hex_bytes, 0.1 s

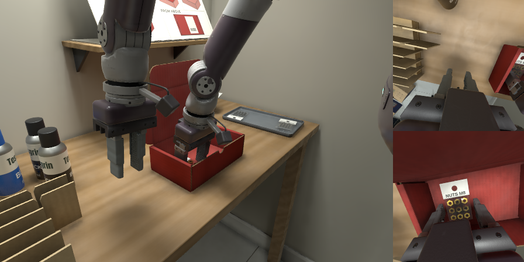R -10 329 522, -12 99 12, 66 -1 75, 69. L -123 243 377, -7 99 -8, 67 10 74, 31. Base. Camera 347, 1 41 91, 100 -2 0

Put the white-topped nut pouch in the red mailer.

80080080080080080041F800800800800800800ABD800800800
